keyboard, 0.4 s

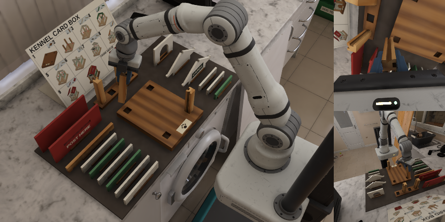R -160 1017 883, -15 99 -8, 97 12 -23, 26. Base. Camera 1213, 0 81 59, 100 0 0

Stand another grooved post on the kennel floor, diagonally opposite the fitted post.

> d23 f14 s23 k2 e20 j3 x25
